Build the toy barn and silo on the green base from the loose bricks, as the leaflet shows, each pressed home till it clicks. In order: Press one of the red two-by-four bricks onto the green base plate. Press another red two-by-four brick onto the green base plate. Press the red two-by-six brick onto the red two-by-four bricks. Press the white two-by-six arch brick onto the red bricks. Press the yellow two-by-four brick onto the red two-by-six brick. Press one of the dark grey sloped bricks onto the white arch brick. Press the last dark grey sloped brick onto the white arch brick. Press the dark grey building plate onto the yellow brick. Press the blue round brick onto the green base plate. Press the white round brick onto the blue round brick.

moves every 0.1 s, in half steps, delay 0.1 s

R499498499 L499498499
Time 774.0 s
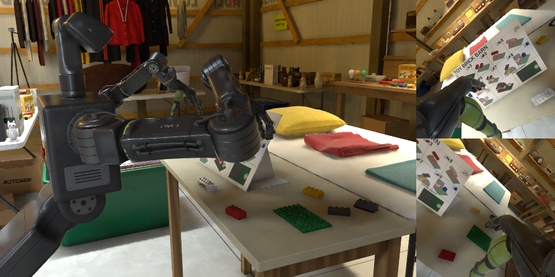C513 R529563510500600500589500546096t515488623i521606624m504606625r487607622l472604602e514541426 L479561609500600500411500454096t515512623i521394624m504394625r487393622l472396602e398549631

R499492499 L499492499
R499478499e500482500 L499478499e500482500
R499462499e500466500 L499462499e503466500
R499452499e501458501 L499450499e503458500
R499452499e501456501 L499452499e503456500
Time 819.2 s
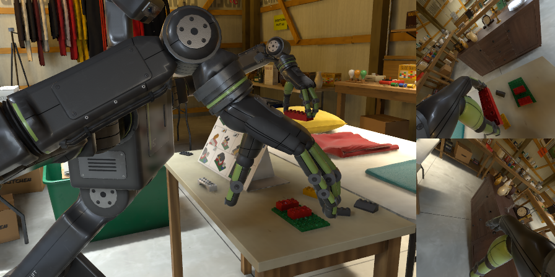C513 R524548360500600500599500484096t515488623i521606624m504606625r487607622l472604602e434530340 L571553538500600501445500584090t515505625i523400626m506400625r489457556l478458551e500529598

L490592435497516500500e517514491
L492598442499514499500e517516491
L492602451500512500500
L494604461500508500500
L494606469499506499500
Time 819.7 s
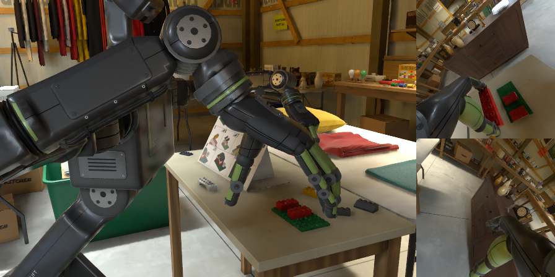C513 R524548360500600500599500484096t515488623i521606624m504606625r487607622l472604602e434530340 L568579521500600500458499591090t515506624i523401626m506401625r489457556l478458551e506533595

L497602477499506499500
L498596487
L498576493
L499554499
L497526500
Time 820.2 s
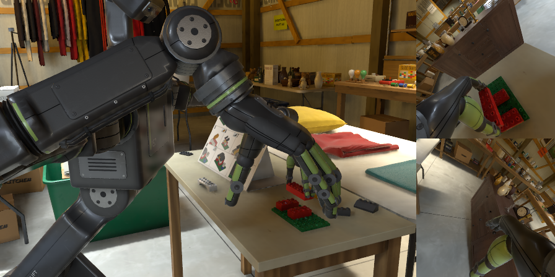C513 R524548360500600500599500484096t515488623i521606624m504606625r487607622l472604602e434530340 L567606515499600500462500592090t515506624i523401626m506401625r489457556l478458551e510542591

hold
L500498500
L501498501500502500500
hold
hold
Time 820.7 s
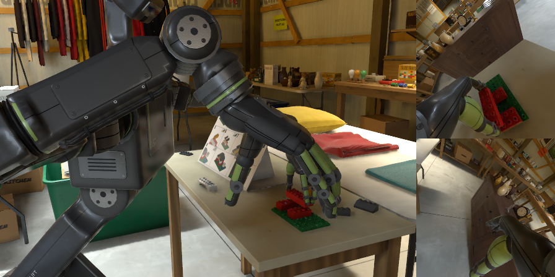C513 R524548360500600500599500484096t515488623i521606624m504606625r487607622l472604602e434530340 L567609515500600500462500593090t515506624i523401626m506401625r489457556l478458551e510543591

Re507512498 L496504504499498504500e497510503
L495508509497498506500
L495510509497498506500
L499508504
L499510501
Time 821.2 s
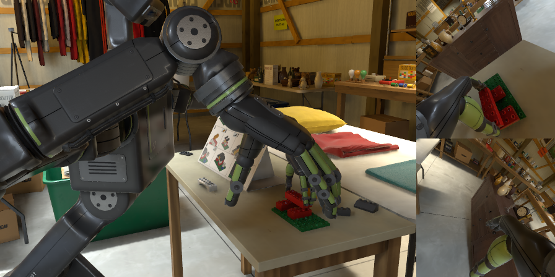C513 R524548360500600500599500484096t515488623i521606624m504606625r487607622l472604602e435531340 L566611516496600498462500592090t515506624i523401626m506401625r489457556l478458551e509545591

L500508500
hold
hold
hold
L499510501
